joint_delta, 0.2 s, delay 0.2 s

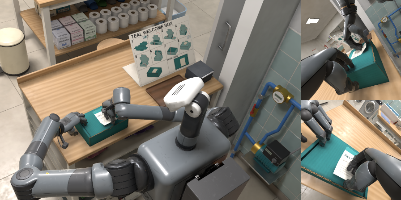R joints 37 25 -52 107 21 -95 67, 532 -16 90, -19 0 -98, 98 -5 -19, 25, tips 16 23 125, 25 64 124, 6 63 123, -14 65 120. L joints 47 68 -63 97 141 -31 -74, 564 128 75, 15 -42 -90, -32 84 -44, 40, tips 17 -18 123, 26 -75 125, 6 -76 125, -15 -75 121. Torso joints 747. Base. Camera -357 536 1357, 51 -45 -73, -57 -81 10

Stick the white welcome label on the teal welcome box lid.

R498498498490505506499493t501510498i500500500m500503503r500500500 L504496495494496497505499t500500500i500500500m500501500r500500500 T499
